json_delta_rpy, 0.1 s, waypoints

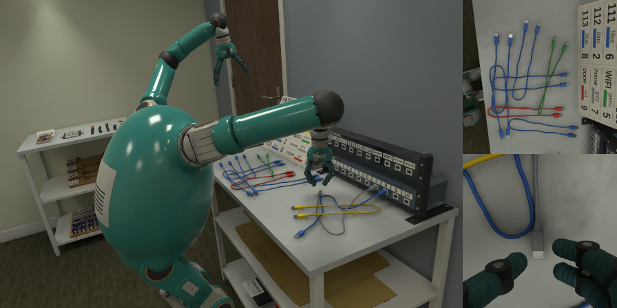R 497 -251 858, 1 4 -100, -59 81 2, 21, tips 0 -19 145, 12 19 146, -12 19 147. L 457 206 1235, 17 5 -98, 95 -27 15, 126, tips 0 75 145, 12 -74 147, -12 -74 147. Base. Camera -340 -1006 1413, 49 80 -35, 82 -56 -11

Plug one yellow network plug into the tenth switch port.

{"right": {"position": {"x": -2.2, "y": -0.7, "z": -23.5}, "rotation": {"roll": 0.2, "pitch": -0.5, "yaw": -1.3}, "grip": 0.00, "thumb": {"thumb_x": 0.0, "thumb_y": 14.2, "thumb_z": -5.0}, "index": {"index_x": 0.0, "index_y": -10.4, "index_z": -3.0}, "middle": {"middle_x": 0.0, "middle_y": -11.1, "middle_z": -3.0}}, "left": {"position": {"x": -0.9, "y": -0.6, "z": -0.1}, "rotation": {"roll": -0.1, "pitch": 0.0, "yaw": -0.7}}, "base": {"forward": -0.1, "left": 0.1, "turn_left": 0.0}}
